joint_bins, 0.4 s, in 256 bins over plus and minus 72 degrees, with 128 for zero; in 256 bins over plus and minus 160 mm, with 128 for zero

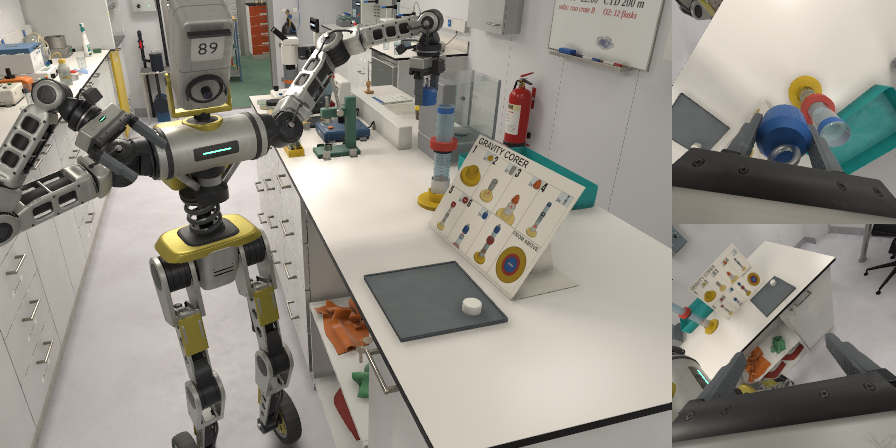R joints 52 71 19 138 -55 93 39, 254 -208 366, 50 62 -61, 63 -74 -24, 110. L joints 25 133 -29 73 -53 104 159, 207 608 354, 0 -1 -100, -20 98 -1, 59. Torso joints 466. Base. Camera 1336 -478 726, -74 50 -45, 57 82 -2

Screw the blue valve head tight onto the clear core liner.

128 128 128 128 128 128 128 255 106 120 127 90 130 128 111 112 128 128 128 128
